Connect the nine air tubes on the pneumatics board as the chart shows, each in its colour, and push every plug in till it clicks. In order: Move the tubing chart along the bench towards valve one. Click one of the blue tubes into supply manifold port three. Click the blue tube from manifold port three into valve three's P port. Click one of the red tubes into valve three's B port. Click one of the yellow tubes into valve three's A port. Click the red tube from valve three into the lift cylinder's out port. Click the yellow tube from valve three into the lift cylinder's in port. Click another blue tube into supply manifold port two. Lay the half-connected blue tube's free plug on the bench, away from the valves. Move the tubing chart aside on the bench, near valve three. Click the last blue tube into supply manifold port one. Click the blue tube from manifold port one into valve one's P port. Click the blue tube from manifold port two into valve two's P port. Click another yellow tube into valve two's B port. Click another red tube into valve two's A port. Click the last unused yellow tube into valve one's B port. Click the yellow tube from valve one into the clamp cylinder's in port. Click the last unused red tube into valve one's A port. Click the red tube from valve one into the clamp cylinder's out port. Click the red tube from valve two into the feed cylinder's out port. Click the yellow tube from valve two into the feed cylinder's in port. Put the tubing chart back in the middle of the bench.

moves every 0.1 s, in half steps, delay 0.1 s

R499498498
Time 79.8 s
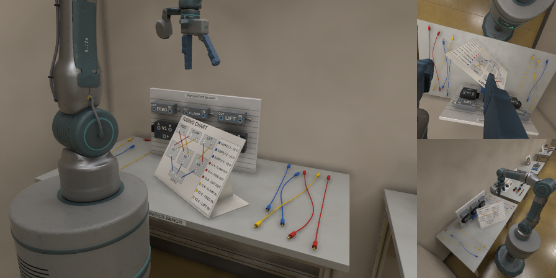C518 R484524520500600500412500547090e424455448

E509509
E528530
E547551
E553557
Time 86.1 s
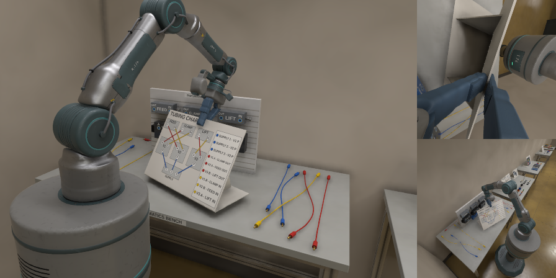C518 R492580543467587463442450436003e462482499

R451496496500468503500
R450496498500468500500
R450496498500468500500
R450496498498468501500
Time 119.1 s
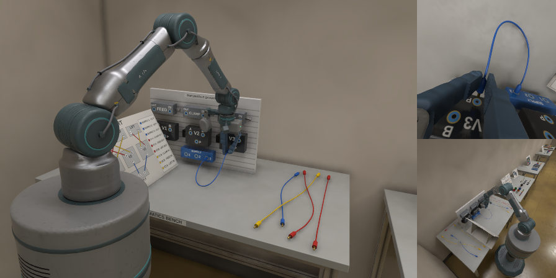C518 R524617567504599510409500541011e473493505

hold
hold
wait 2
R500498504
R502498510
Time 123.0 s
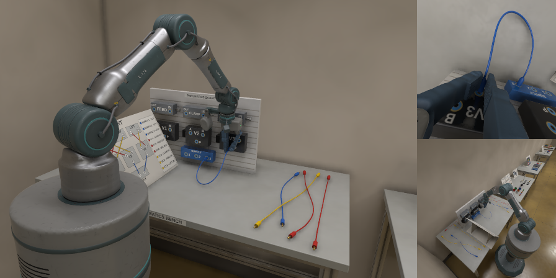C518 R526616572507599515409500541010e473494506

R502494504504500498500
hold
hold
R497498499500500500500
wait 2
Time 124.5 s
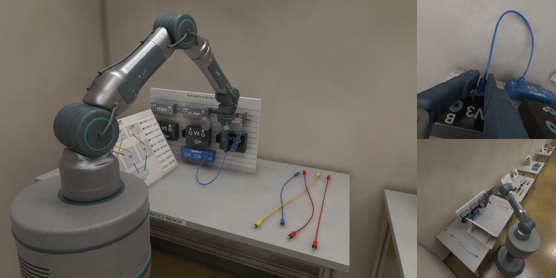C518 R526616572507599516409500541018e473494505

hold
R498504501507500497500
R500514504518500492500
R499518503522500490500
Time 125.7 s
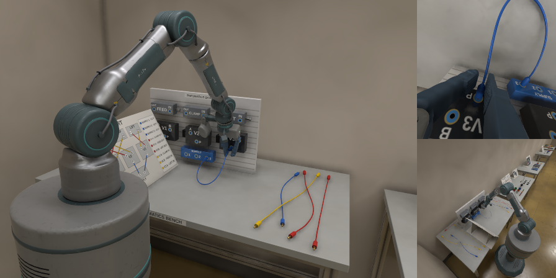C518 R526621573514594531409500541016e473492503

hold
hold
hold
R497496499495500503500
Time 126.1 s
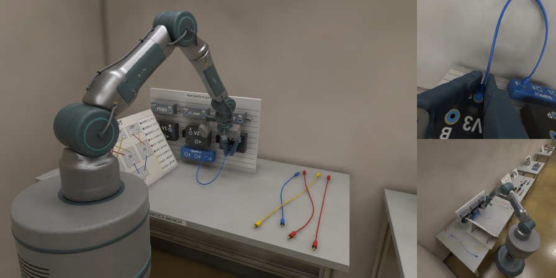C518 R526621573514594531409500542010e473492503

R497492499485500507500
R500492500486498507500
R503494505
R503496512
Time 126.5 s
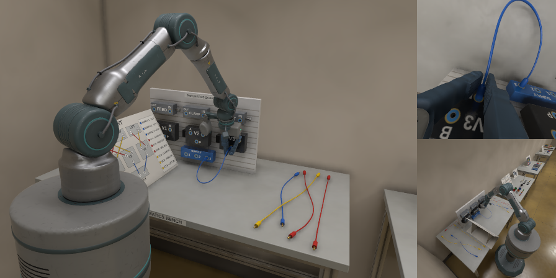C518 R526620572510597523409499541010e473494505

R505496515
R506496517
R507494519501500497500
R505494515
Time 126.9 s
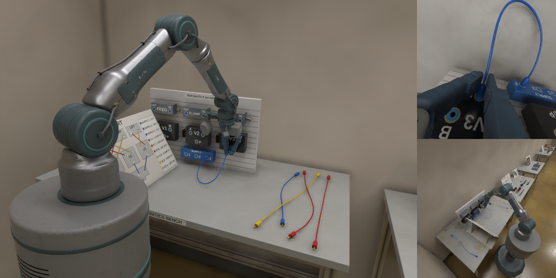C518 R527620574510597522409500542009e474495506

R505492515
hold
R507492514
R505492511
R503492505
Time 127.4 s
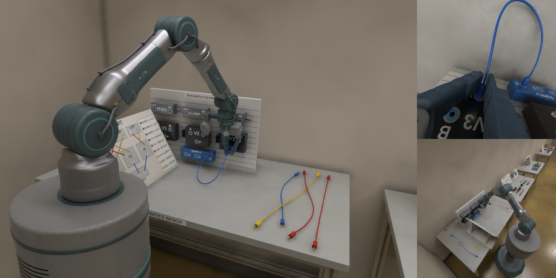C518 R527621574510597522409500542009e474496506

R502492504
hold
hold
R498492501
R497492499
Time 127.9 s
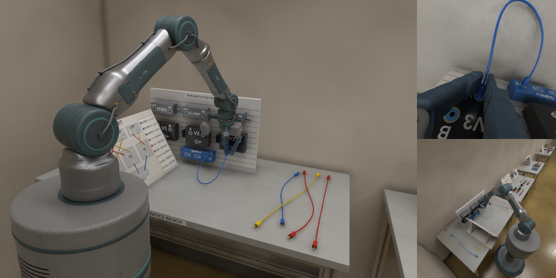C518 R527621574510597522409500542009e474495506

hold
R497492497502500499511
hold
hold
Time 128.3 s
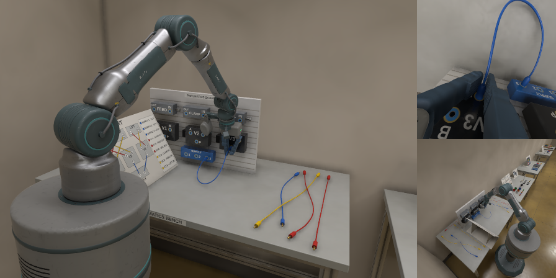C518 R527621574510597523409500542009e473495505

hold
R499494498
R497476493
R491452485500498500500
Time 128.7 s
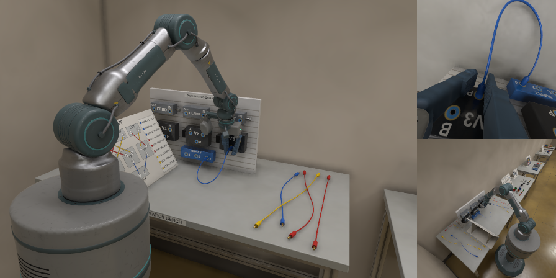C518 R526619574510597523409500542020e473493504

R488434475499488503500
R492434464500478504500
R502446449499466507500
R510462435497456510500
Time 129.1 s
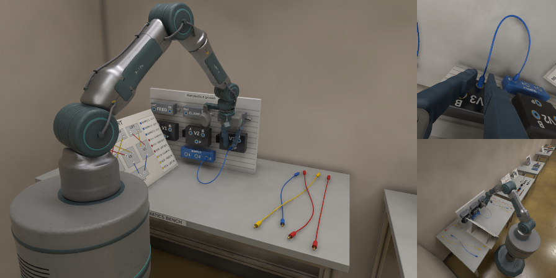C518 R525606567506597524405498530020e471485496

R517476429496450509500
R520486427494448509500
R521494426493448511500
R520498426492450510500
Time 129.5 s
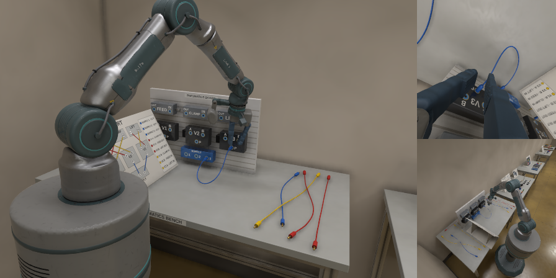C518 R529602552490597520401492493020e477484489

R521500426493450507500
R522500425493448507500
R523504426490448505500
R524506428490450504500
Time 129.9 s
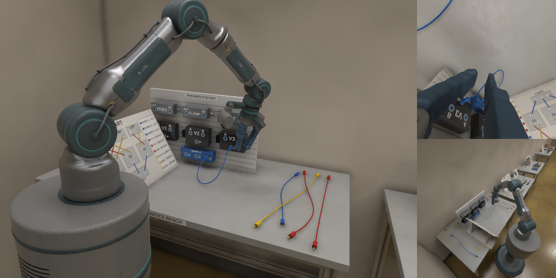C518 R535602536478597509411485456020e483488486

R523508429489450503500
R524510428489448502500
R527510430489448501500
R526512429489448500500
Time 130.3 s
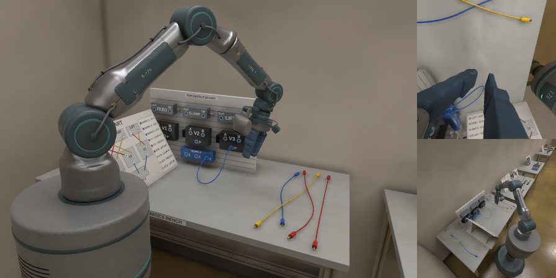C518 R541605520475597493435478427020e488492484

R526512430489448499500
R528514429489448498500
R529516430489448497500
R531518431489448496500
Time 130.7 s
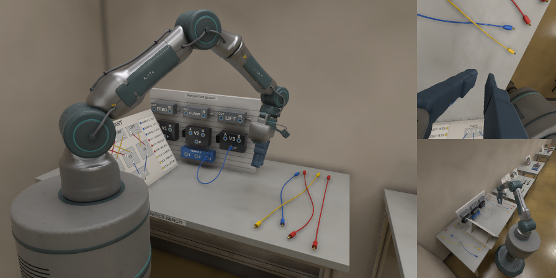C518 R547608505481595477468472410020e491493482

R532520432492448494500
R531522431492446494500
R531522431491446493500
R534526433492448492500
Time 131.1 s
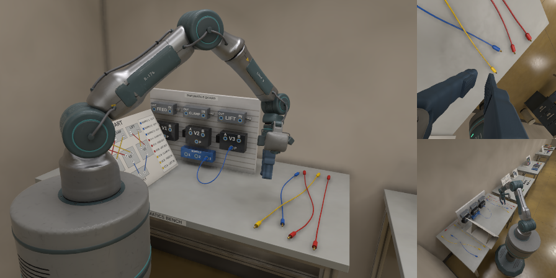C518 R554612492492594468500467405020e492493480

R535530434493450491500
R535534435493450491500
R536538437494450490500
R533542440497450490500
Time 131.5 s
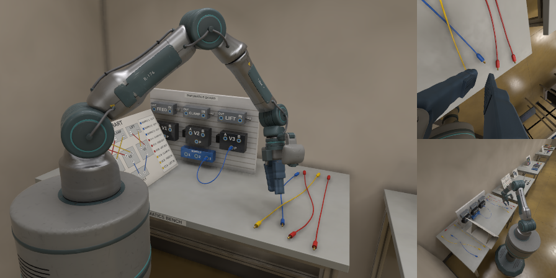C518 R563621475512592463538461416020e494493474

R529546450497456492500
R524546461498464492500
R519542474499478494500
R513536485501490496500
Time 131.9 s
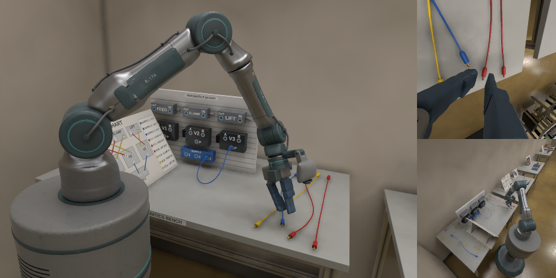C518 R569631464527590466559457432020e499497469

R507520492
hold
hold
hold
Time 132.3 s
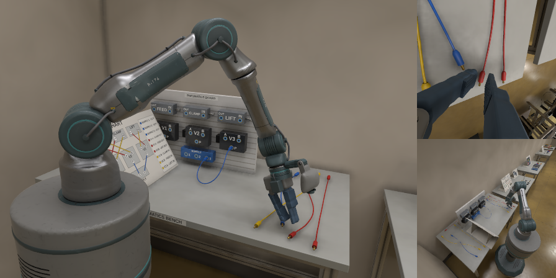C518 R571635463529590467560456433020e501498469

hold
R503514494500498500500
R506530487500494500500
R509536484500494500500
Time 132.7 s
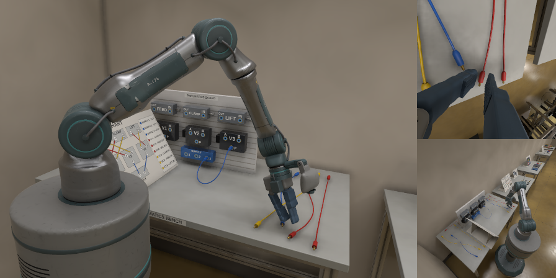C518 R571636463529590468561456434020e501499469

R508532486500494500500
R505522489
R504512493
R501504499
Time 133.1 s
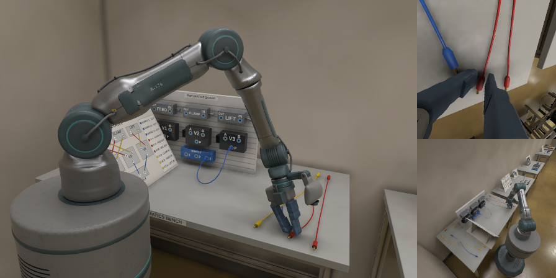C518 R574644460530590469563457436020e506505467

R497504500
R497506500
R497508500
hold
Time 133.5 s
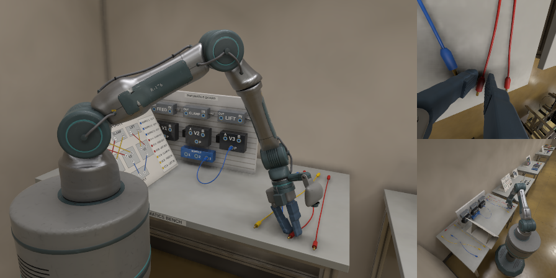C518 R574644460530590469563457436019e506506467

R499508499499500499489
hold
hold
hold
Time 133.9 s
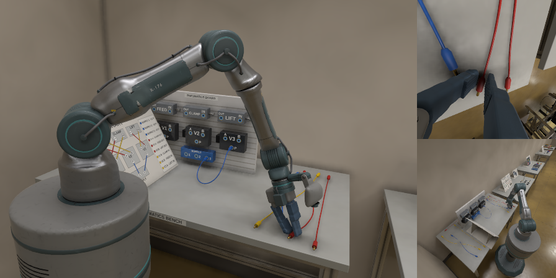C518 R574645460530590469563457436010e506506467

R499502499
hold
hold
R497476500
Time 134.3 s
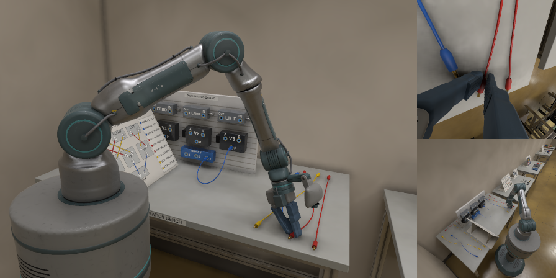C518 R574645460531590469563456436010e506506467

R496448501500502500500
R489420506501510501500
R482404513503520503500
R481392521504526504500
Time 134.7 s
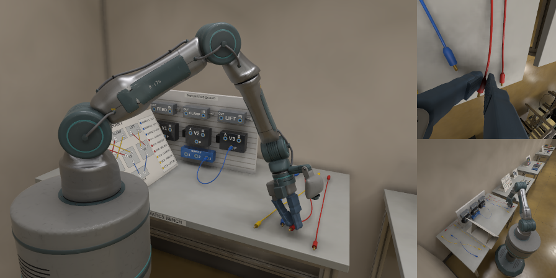C518 R573636460529590468561457434010e502500467

R481386526503530505500
R481384531505534506500
R483386537506536506500
R484390539508538507500
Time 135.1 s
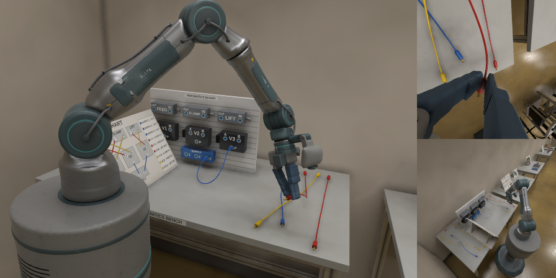C518 R569609467518592466544461419010e489485467

R484392541507538508500
R484394543508540507500
R484396547511542506500
R484400550511542505500
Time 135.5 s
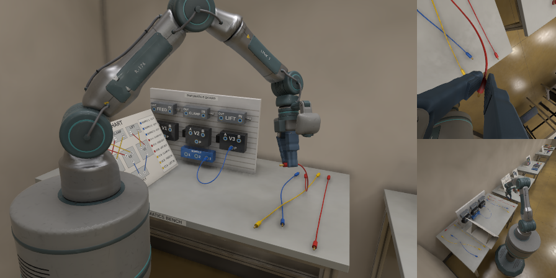C518 R566586476504595468520468407010e484480468

R482402550511542506500
R482404551512544505500
R482406550512544504500
R480408552512544503500
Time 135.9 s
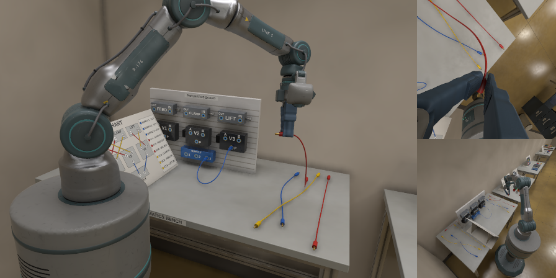C518 R563566487493597477490477403010e482479468

R478408554512544502500
R474410556512546499500
R474412555514546498500
R474414555514544498500
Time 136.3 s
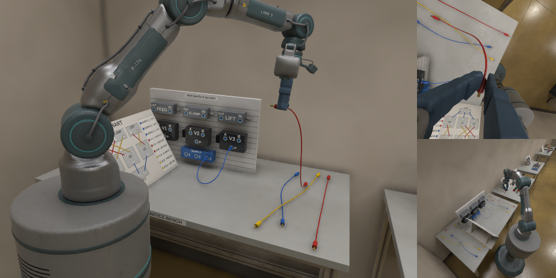C518 R559549497488599488462484409010e480477469

R472416554512544498500
R469418556512546497500
R464420555512546496500
R462422554510544493500
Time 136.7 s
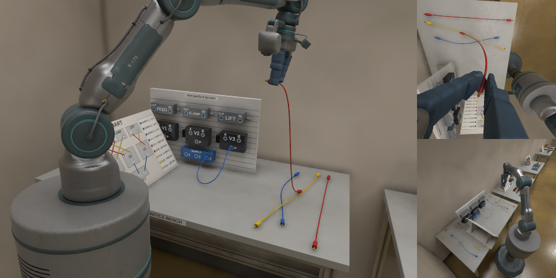C518 R553529511490599503430495429010e473473469

R461422554511544491500
R458424554512544491500
R455426552510544492500
R451428549506544492500
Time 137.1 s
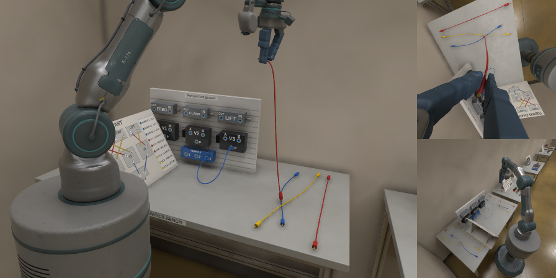C518 R545513523499599512410504457010e464468469

R448428549507544490500
R441430550506544489500
R436434548504542491500
R432438546504542490500
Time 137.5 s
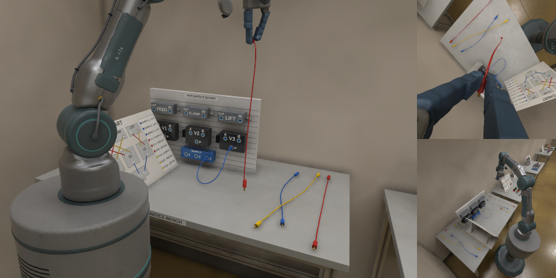C518 R533498534511598515401513489010e454464471

R426442544503542492500
R418446544502542492500
R413452541501540492500
R403462537501536494500
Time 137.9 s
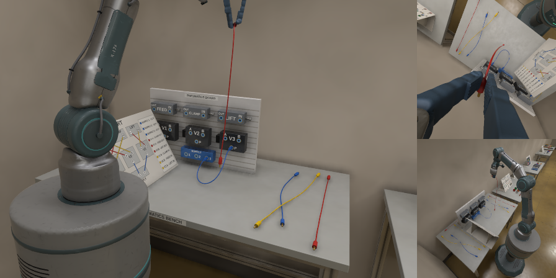C518 R517486544522597511404520521010e445462473

R394474531500532498500
R386498524501522502500
R385524519501510504500
R402560503501502508500
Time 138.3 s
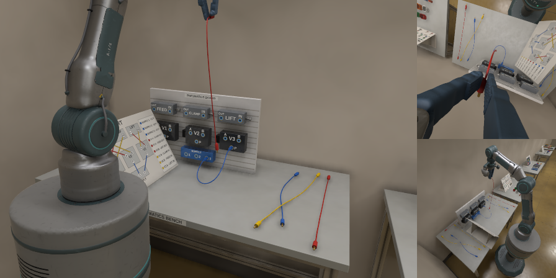C518 R494483551526596506411521540010e434459471

R429592491502498510500
R465614484502498510500
R492622482503500512500
R515624483503500512500
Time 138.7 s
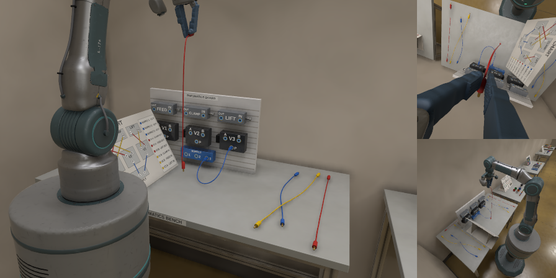C518 R482504550521598507410516541010e429456461

R526620484502500510500
R536616487501500508500
R544614490501500508500
R549612492502500505500
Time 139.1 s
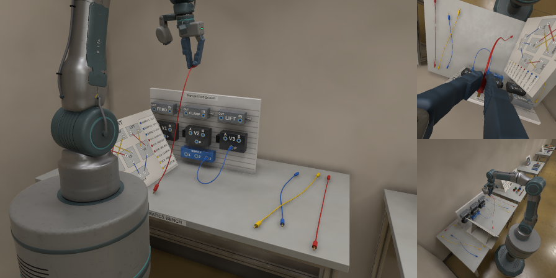C518 R487528548514599507409510541010e430456461

R553612496502500505500
R556608499502500505500
R561608504502500504500
R561608508502500504500
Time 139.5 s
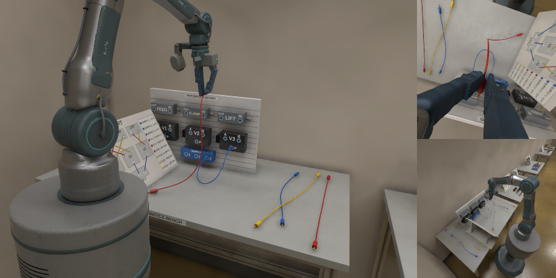C518 R500556547508599509409504541010e443461472

R561606514502500504500
R563604518
R565602521501500502500
R561602527
